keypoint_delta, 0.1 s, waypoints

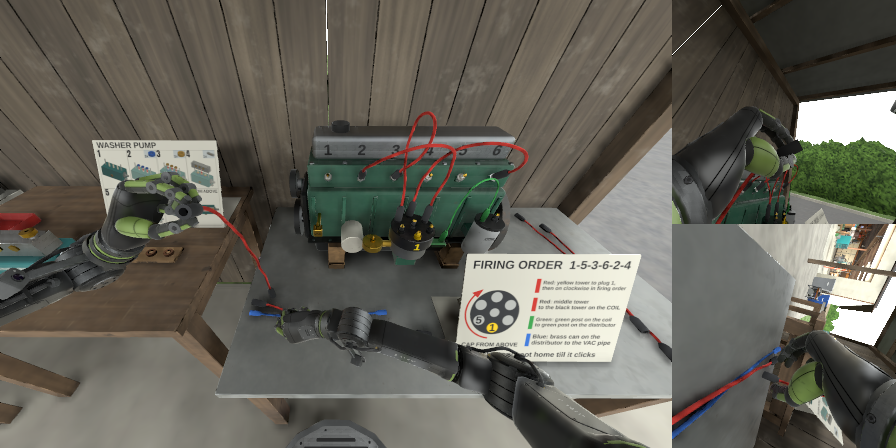R -114 608 302, -36 54 76, -86 11 -49, 34, tips 15 22 125, 24 71 125, 6 71 126, -10 40 66, -22 39 59. L -206 190 246, 99 -5 -13, -3 86 -51, 14, tips 16 -31 124, 24 -60 125, 5 -60 125, -10 -43 56, -22 -42 51. Base. Head 0 41. Camera 676, 0 66 75, 100 0 0

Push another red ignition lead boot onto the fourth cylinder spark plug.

R500500500503500503496501498t500501500i501501501m500500500r500500500l500499500 L499499500501491508501514495t501479493i498510496m500508497r500501500l501500500 B500500500 E500502
